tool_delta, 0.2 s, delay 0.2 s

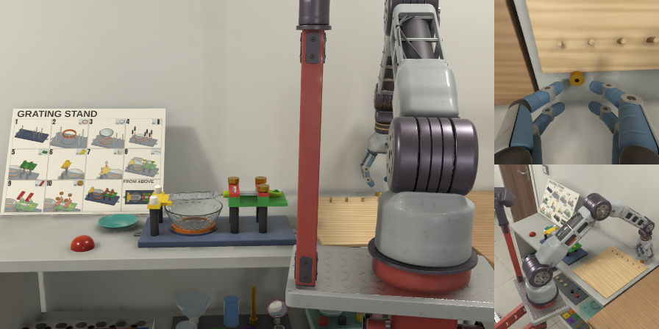R 395 390 1510, -1 99 12, -100 -1 -5, 38, tips 19 -27 146, 18 27 147, -18 27 147, -18 -28 146. Base. Camera 1281, 0 22 97, 100 0 0

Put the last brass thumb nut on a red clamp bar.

R503501523500499500501t500500501i500500500m500500500r500500501
